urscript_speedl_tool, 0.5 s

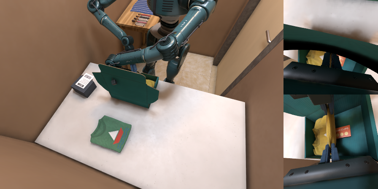R -79 729 582, 16 78 -60, -92 34 19, 7. L -123 728 464, 28 94 -22, -88 34 33, 7. Base. Camera 832, -4 87 49, 100 4 0

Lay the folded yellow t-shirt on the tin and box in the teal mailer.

speedl(in_tool([-0.005, 0.029, 0.003, -0.04, -0.02, -0.02]), a=5) # right
rq_move(245) # right
speedl(in_tool([0.000, 0.030, 0.005, -0.05, -0.01, 0.00]), a=5) # left
rq_move(238) # left
set_base([0.000, 0.000, 0.000])
